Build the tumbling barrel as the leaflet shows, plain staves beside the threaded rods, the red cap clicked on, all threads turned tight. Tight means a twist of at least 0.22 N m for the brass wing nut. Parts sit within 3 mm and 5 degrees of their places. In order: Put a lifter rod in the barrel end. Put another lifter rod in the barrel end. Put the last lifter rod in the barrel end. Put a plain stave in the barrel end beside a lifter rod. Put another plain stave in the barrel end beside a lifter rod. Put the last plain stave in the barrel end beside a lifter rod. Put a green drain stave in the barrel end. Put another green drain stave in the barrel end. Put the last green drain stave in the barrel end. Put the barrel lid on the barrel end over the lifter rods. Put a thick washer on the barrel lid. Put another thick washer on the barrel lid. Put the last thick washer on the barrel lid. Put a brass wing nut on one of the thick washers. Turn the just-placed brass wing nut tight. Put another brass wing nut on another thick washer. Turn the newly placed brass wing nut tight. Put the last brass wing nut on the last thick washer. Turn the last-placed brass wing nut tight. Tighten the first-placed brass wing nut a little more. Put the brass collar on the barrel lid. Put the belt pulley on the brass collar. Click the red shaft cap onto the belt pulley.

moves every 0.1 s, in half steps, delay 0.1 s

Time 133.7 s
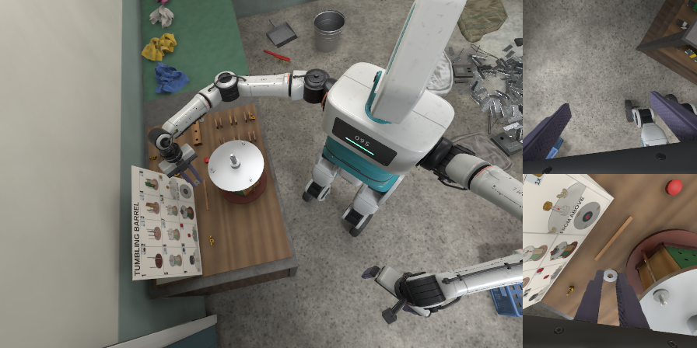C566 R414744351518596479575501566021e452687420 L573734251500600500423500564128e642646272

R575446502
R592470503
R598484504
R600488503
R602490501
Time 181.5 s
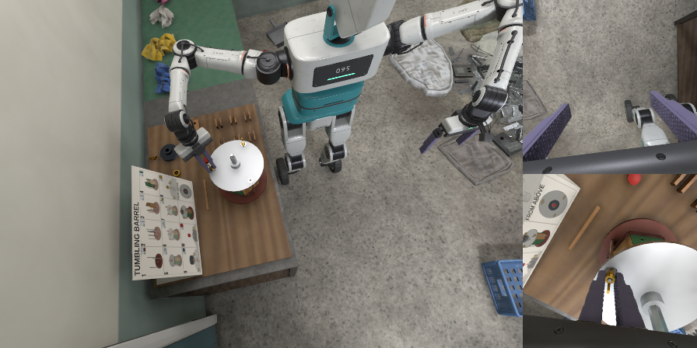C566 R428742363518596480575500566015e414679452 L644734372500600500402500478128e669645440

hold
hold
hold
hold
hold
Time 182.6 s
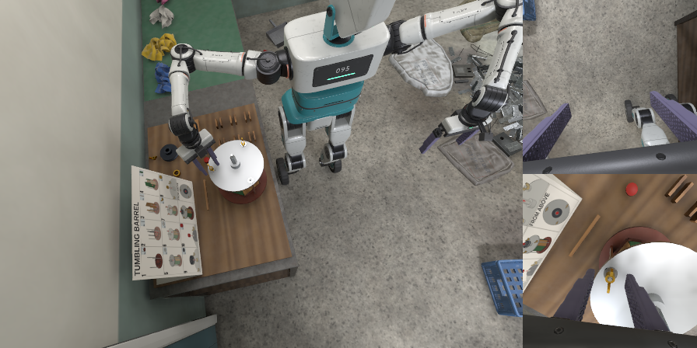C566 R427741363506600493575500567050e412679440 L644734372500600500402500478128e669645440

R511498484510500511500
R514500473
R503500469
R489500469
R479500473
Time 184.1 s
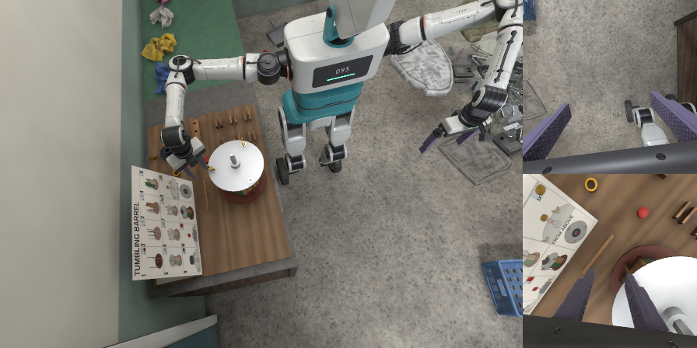C566 R417740361500600500575501566049e412679437 L644734372500600500402500478128e669646440

R528500520
R533500503
R534500486
R533502476
R527500469
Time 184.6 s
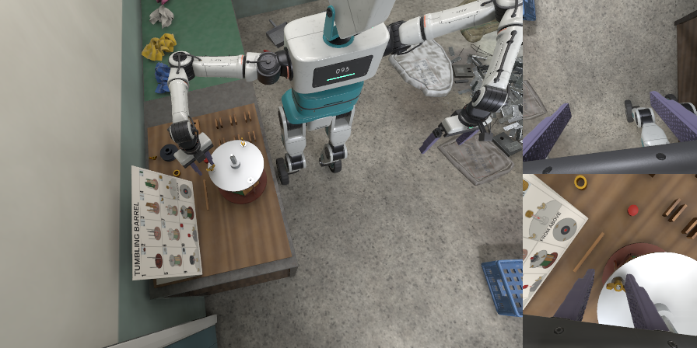C566 R424740362499600500575501566050e412680435 L644734372500600500402500478128e669646440

R518500464
R502500465
R487500470
R476500478
R467500487
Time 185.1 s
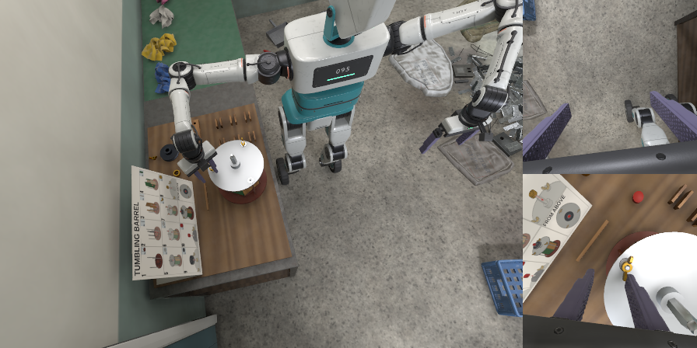C566 R426740355500600501575500567050e412682427 L644734372500600500402500478128e669646440

R464500502
R465500518
R470500527
R475500533
R488502535e499496531
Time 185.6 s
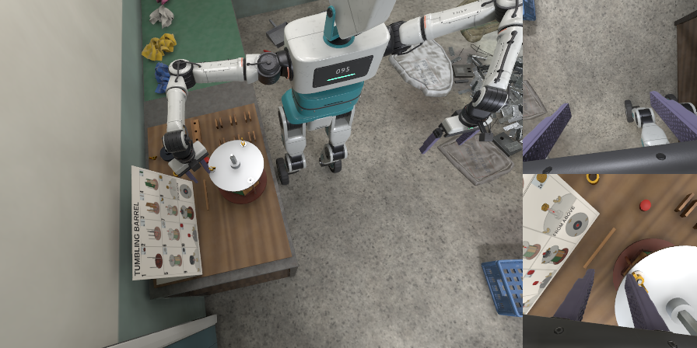C566 R417740357500600500575500566050e412680433 L644734372500600500402500478128e669646440

R506500534
R519500527
R528500522
R534500508
R533500490
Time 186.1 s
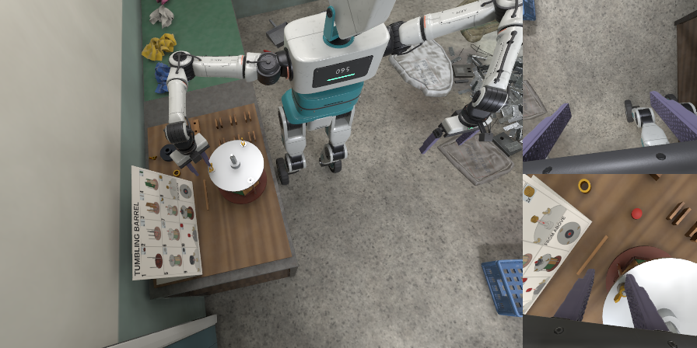C566 R420741364499600500575501566049e412679438 L644734372500600500402500478128e669646440

R531500477
R531500468
R521500466
R504500465
R488500467
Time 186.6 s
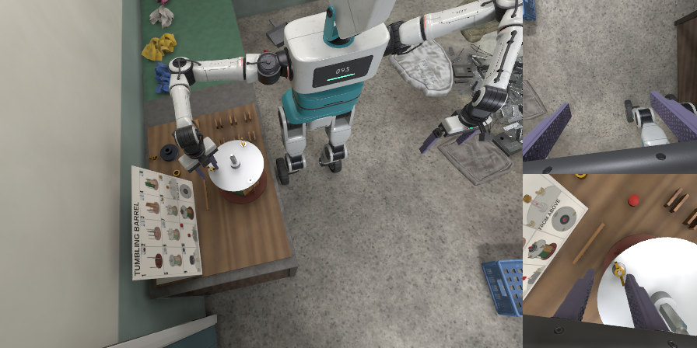C566 R427741357499600500575500567050e412682429 L644734372500600500402500478128e669646440

R477502473
R469500485
R466500502
R466500518
R468500526
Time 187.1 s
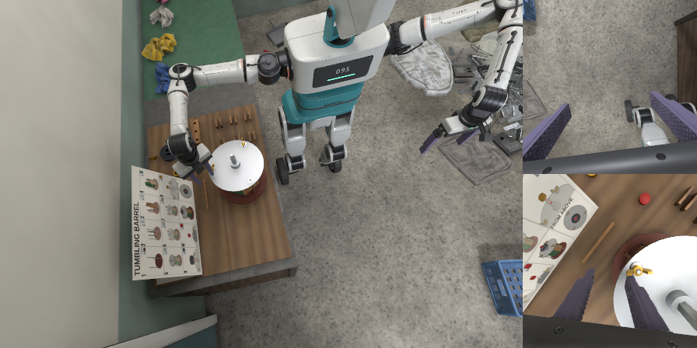C566 R420741354500600500575500566050e412682429 L644734372500600500402500478128e669646440

R475500531
R486502535
R502500534
R517500532
R526500522e500500514
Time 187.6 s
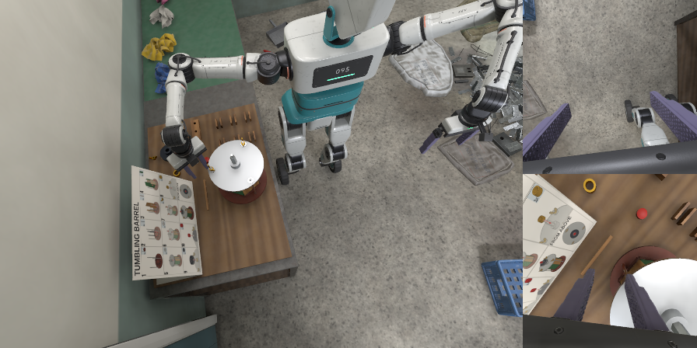C566 R417741361500600500575501566049e412679436 L644734372500600500402500478128e669646440

R532500509e499508496
R535500492
R533500480
R529500469
R522500464
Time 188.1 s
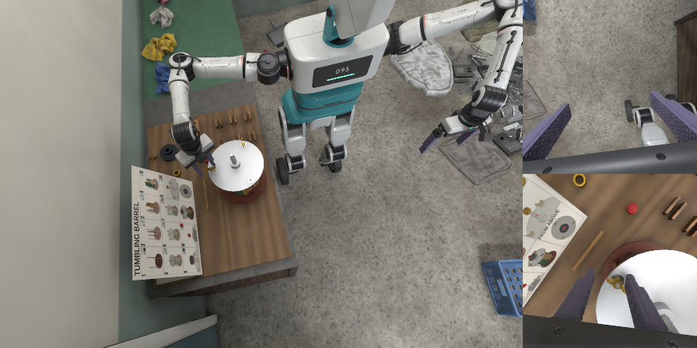C566 R425741361499600500575500567050e412680434 L644734372500600500402500478128e669646440

R510500466
R491500469
R478500475
R469500483
R465500498
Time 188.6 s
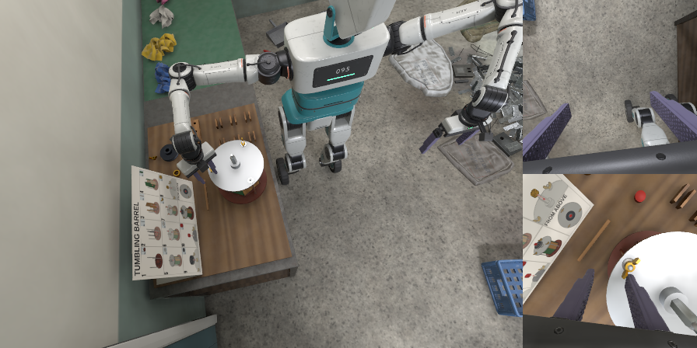C566 R424741353500600500575500567050e412682427 L644734372500600500402500478128e669646440

R466500514
R470500525
R473502531
R481502534
R499500533
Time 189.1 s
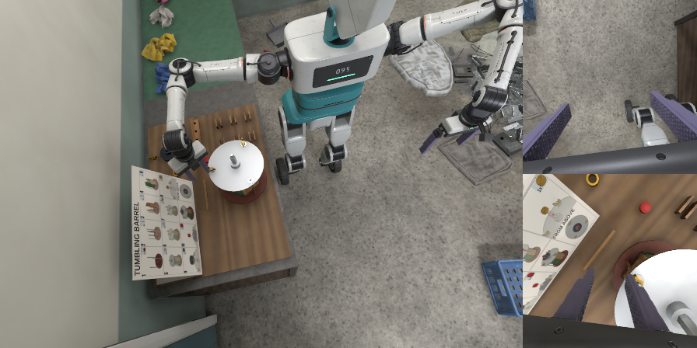C566 R416741358500600500575500566050e412680434 L644734372500600500402500478128e669646440

R515500530
R527500526
R526494520
R516482510
R516478499
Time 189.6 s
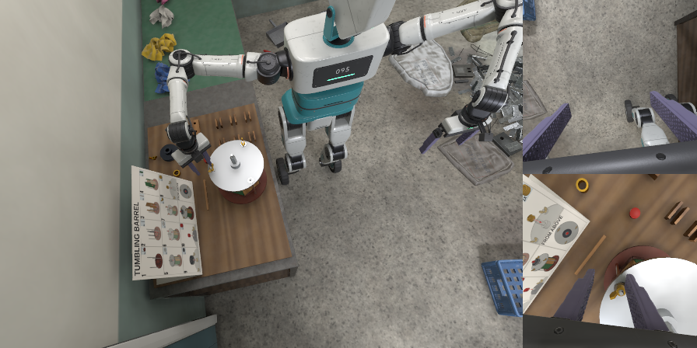C566 R420740364499600500575501566050e412678439 L644734372500600500402500478128e669646440

R536486494e498514486
R541492493e499512480
R524498496
hold
hold
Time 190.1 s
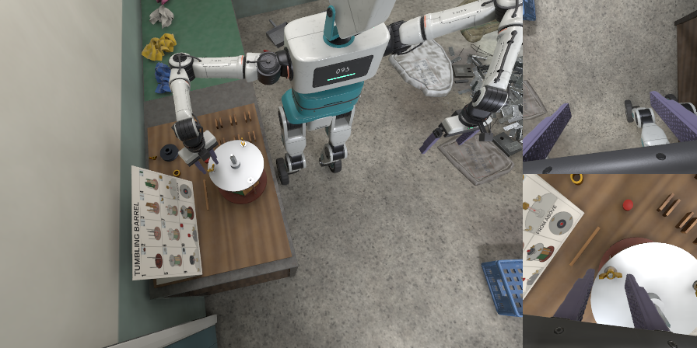C566 R427737363499600500575501567050e412680436 L644734372500600500402500478128e669646440

hold
hold
R500500500500460500500
R500500500500420500500
R500500500500406500500
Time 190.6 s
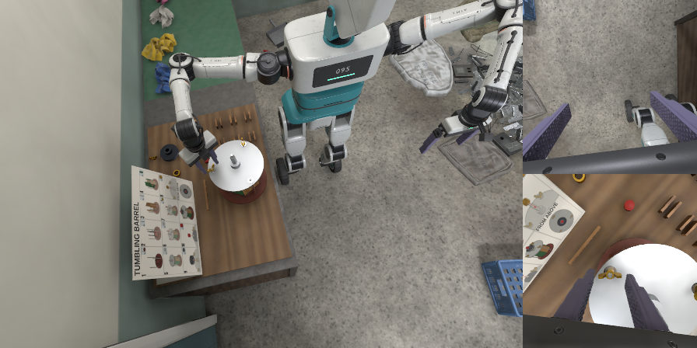C566 R427738363500600500566500575050e412680436 L644734372500600500402500478128e669646440

R500500500502406500500
R500500500502406500500e499506496
R500500500500406500500
R500500500500406500500
R500498500500406500500
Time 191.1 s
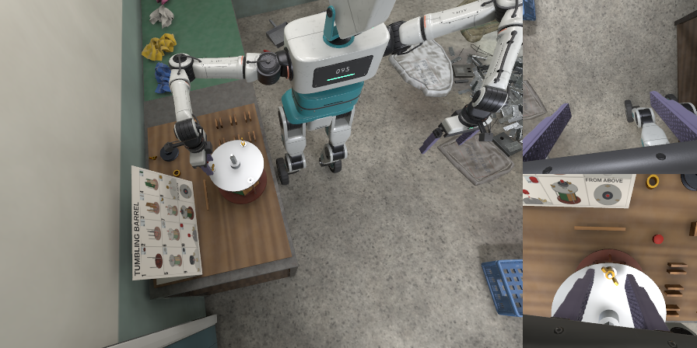C566 R427738363500600500483500599050e412680436 L644734372500600500402500478128e669646440

R500500500500406500500
R500502500500412500482e500506498
R500514500500446500500
R500524500500482500500
R500526502
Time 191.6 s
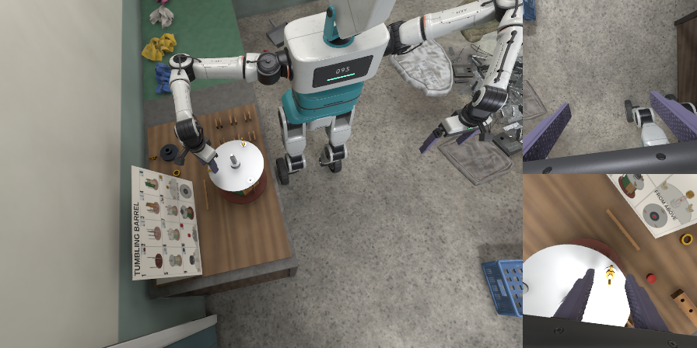C566 R427739363500600500419500558050e412680437 L644734372500600500402500478128e669646440

R500520500
R500512500
hold
R500500500500500500461
hold
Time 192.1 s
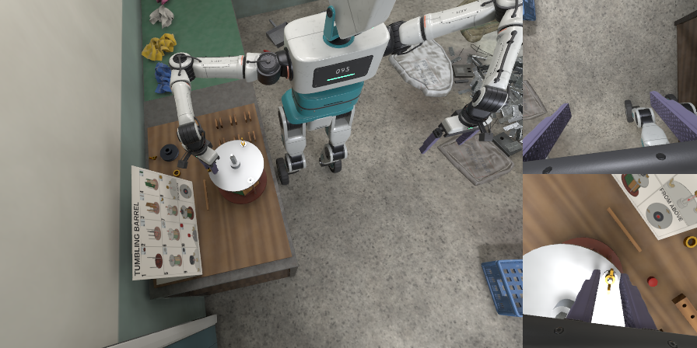C566 R427743364500600500419500558021e412680437 L644734372500600500402500478128e669646440

hold
hold
hold
R500500500500538500500
R500500500500578500500
R500500500500592500500
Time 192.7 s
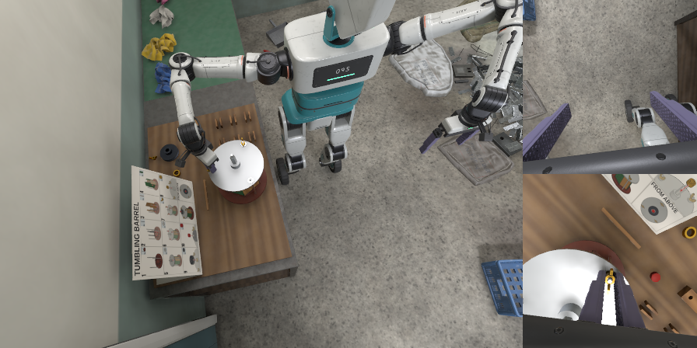C566 R427743364500600500438500579015e412680437 L644734372500600500402500478128e669646440

R500500500500592500500e500504498
R500500500500590500500
R500500500500588500500
R500500500500574500500
R500500500500560500500
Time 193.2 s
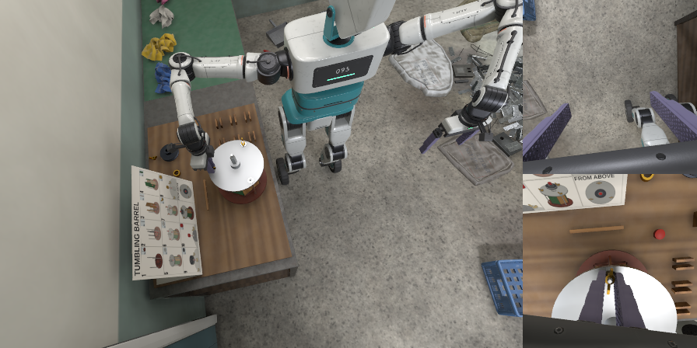C566 R427743363500600500509500600015e412680437 L644734372500600500402500478128e669646440

R500500500500552500500
R500500500500550500500
R500500500500550500500
R500500500500550500500
R500500500500550500500e500506498
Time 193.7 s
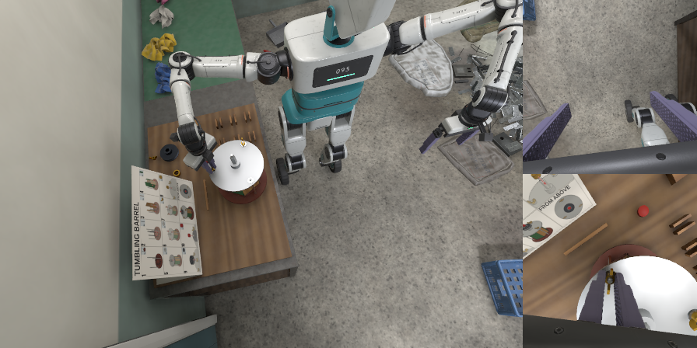C566 R427743363500600500556500583015e412679437 L644734372500600500402500478128e669646440

R500500500500550500500
R500500500500550500500
R500500500500550500500
R500500500500550500500
R500500500500550500500
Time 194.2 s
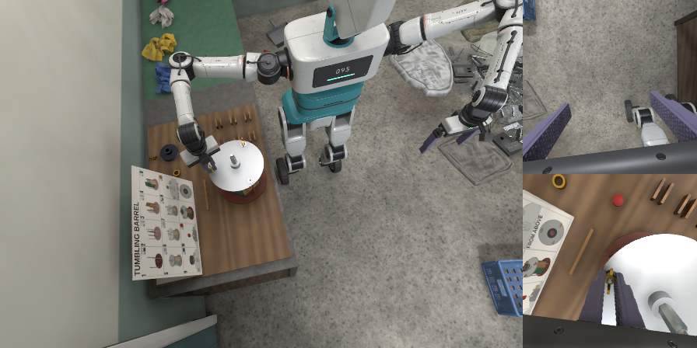C566 R427743363500600500588500548015e412679437 L644734372500600500402500478128e669646440

R500500500500550500500
R500500500500550500500
R500500500500550500500
R500500500500552500500e500504498
R500500500500552500500
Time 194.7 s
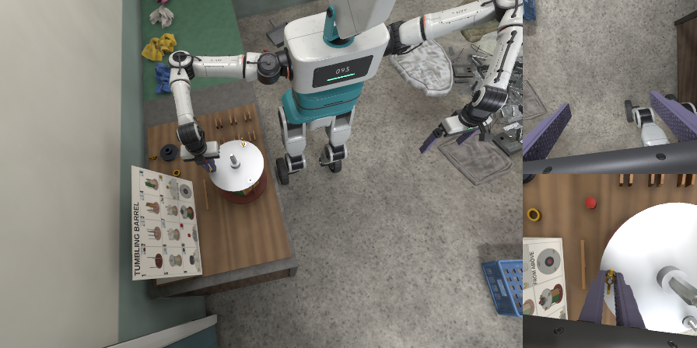C566 R427743363500600500600500497015e412679437 L644734372500600500402500478128e669646440

R500500500500550500500
R500500500500550500500
R500500500500550500500
R500500500500550500500
R500500500500550500500
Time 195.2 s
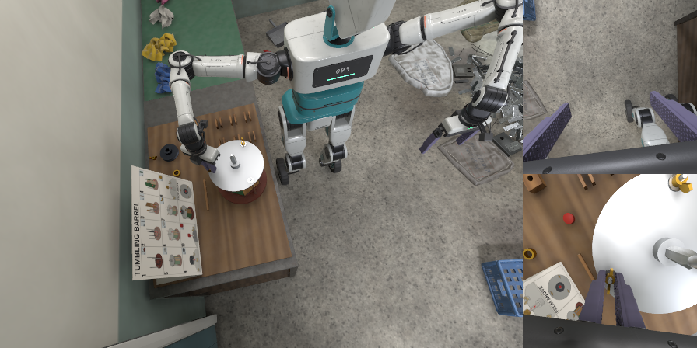C566 R427743363500600500588500452015e412678437 L644734372500600500402500478128e669646440

R500500500500552500500
R500500500500552500500e500506498
R500500500500550500500
R500500500500550500500
R500500502500550500500
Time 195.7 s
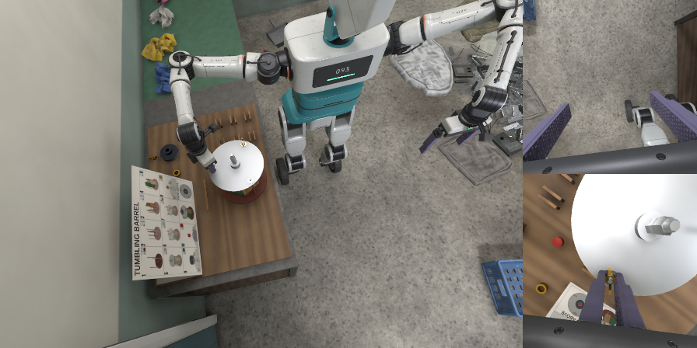C566 R427743363500600500559500420015e412679437 L644734372500600500402500478128e669646440

R502500500502550500500
R500500500502552500500
R500500500500552500500
R500500500500550500500
R500500500500550500500
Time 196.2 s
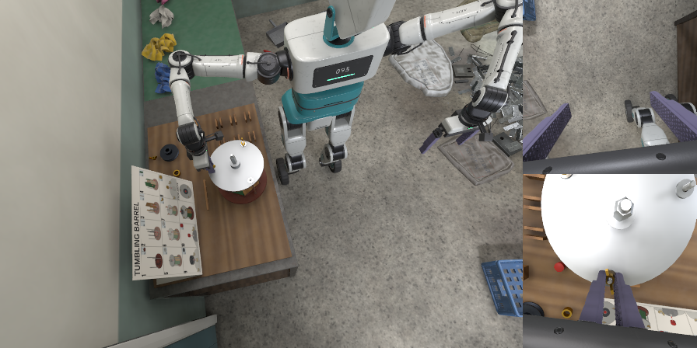C566 R427743363500600500511500401014e412677437 L644734372500600500402500478128e669646440

R500500500500552500500
R500500500500552500500e500504498
R500500500500552500500
R500500500500550500500
R500500500500538502500
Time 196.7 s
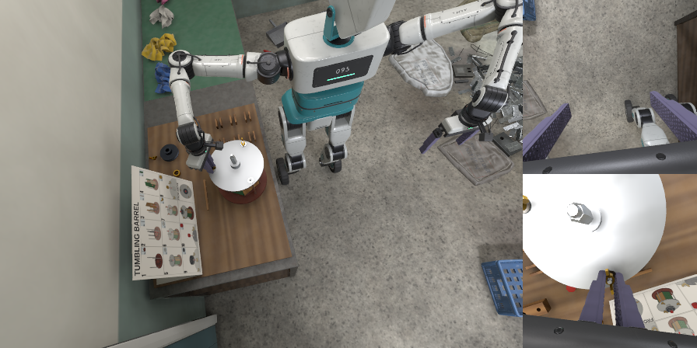C566 R427743363501600500465500406014e412677437 L644734372500600500402500478128e669646440

R500500500500524502500
R500500500500520500500
R500500500500520500500
R500500500500518500500
R500500500500518500500
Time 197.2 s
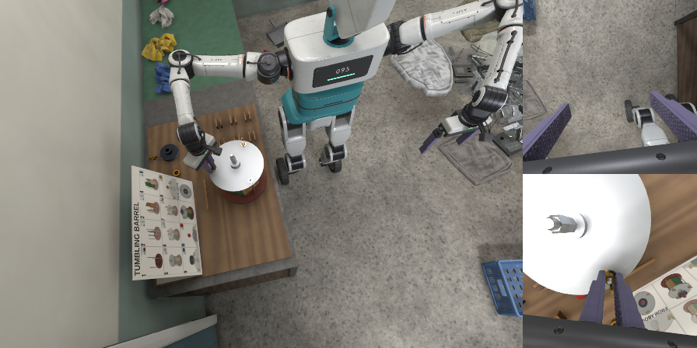C566 R427743363500600500449500414014e412677437 L644734372500600500402500478128e669646440

R500500500500520500500
R500500500500520500500
R500500500500518500500
R500500500500518500500
R500500500500520500500
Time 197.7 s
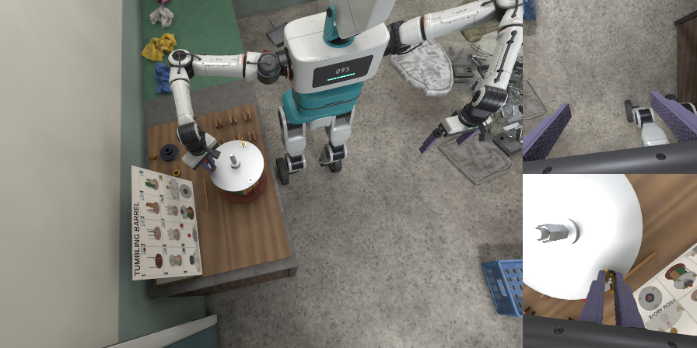C566 R427743363500600500436500423014e412677437 L644734372500600500402500478128e669646440

R500500500500520500500
R500500500500520500500
R500500500500520500500
R500500500500520500500
R500500500500518500500e499510496
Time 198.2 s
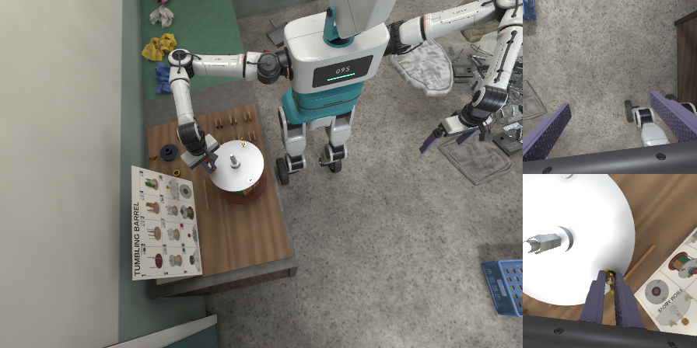C566 R427743363500600500425500434014e412676437 L644734372500600500402500478128e669646440

R500500500500498500500e500500500
hold
hold
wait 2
R500500500500498500520
hold
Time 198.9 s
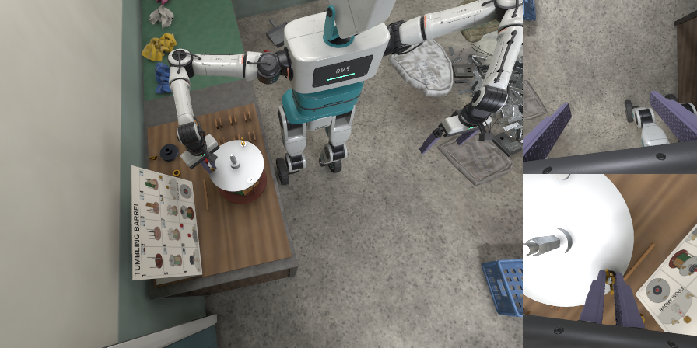C566 R427743363500600500424500435014e412676437 L644734372500600500402500478128e669646440

hold
hold
R500498500
R500476500
R498450500500498500500
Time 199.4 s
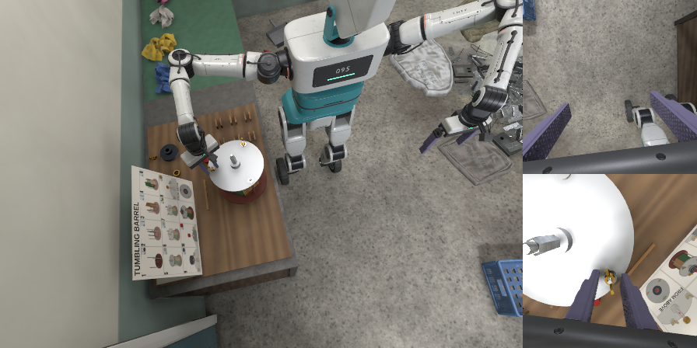C566 R427743364500600500424500435034e412676437 L644734372500600500402500478128e669646440

R477440510500492502500
R451446520500484502500
R424466531500474502500
R407488538499468504500
R399500541499466506500e506496546
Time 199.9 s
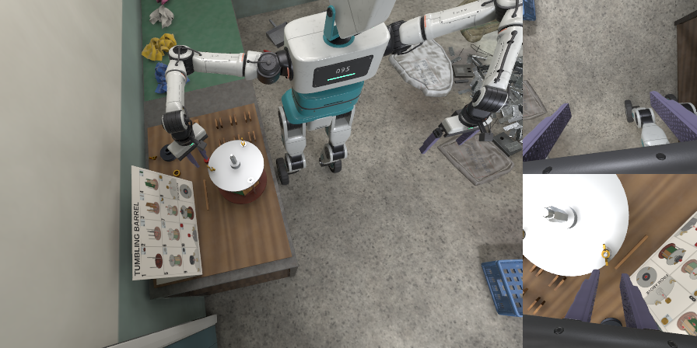C566 R415730369499600500435499424034e413674445 L644734372500600500402500478128e669646440

R400506543501466506500
R401516541501466506500
R403528541501466506500
R407542538501468506500
R411552535501470506500
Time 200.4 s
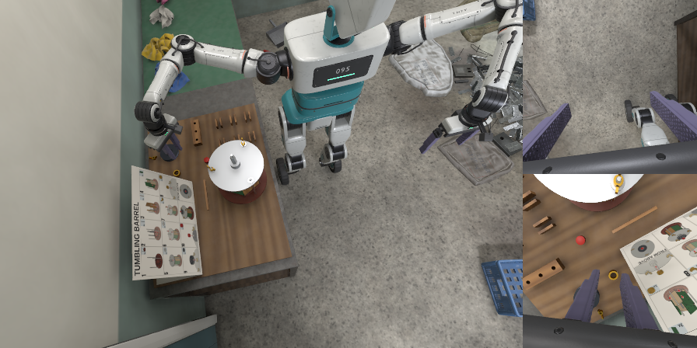C566 R388735380495600499462497407034e415673452 L644734372500600500402500478128e669646440

R415558535501472506500e499514506
R419562534501472506500e499518504
R420562532501472506500e497516496
R418562532501472506500e494520487
R418564532501472508500
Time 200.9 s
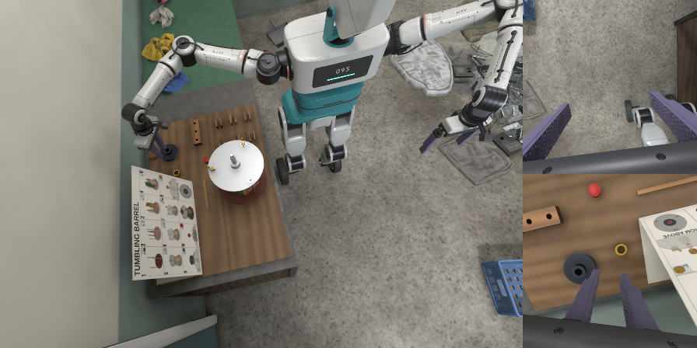C566 R367750389492600498486497401034e414676452 L644734372500600500402500478128e669646440

R418564532501472508503
R418562532503472506500
R422562529503472506500
R439560522501478506500
R460550513501486504500
